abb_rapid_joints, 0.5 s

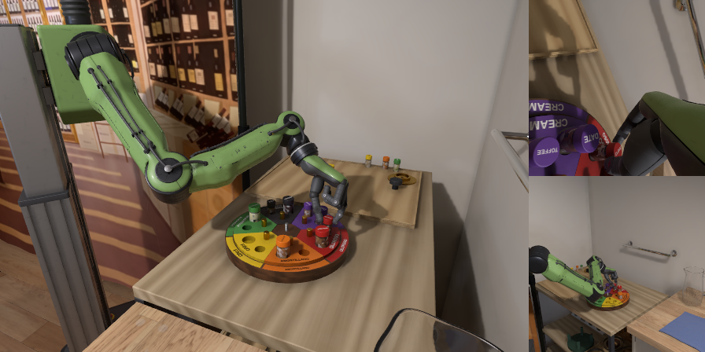R joints 15 45 94 -94 25, 462 -547 72, -32 -39 -86, 76 -65 1, 7, tips 15 32 124, 15 64 125, 7 45 63, -10 43 55. Torso joints 742. Base. Camera 52 -1063 444, 41 83 -38, 89 -45 -2
MoveAbsJ [15.0,44.6,94.4,-93.6,24.6], vmax, fine, tool0;
g_MoveTo 7.2;
Set_thumb [14.8,32.3,124.3];
Set_index [15.1,64.2,125.0];
Set_middle [6.9,44.6,62.8];
Set_ring [-10.0,43.1,55.4];
Set_torso [742.4];
Set_base [0.0,0.0,0.0];

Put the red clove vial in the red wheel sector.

MoveAbsJ [13.9,44.2,93.8,-91.8,25.1], vmax, fine, tool0;
g_MoveTo 0.0;
Set_thumb [16.0,41.6,121.3];
Set_index [16.3,55.4,122.6];
Set_middle [6.9,44.7,62.8];
Set_ring [-9.9,43.1,55.3];
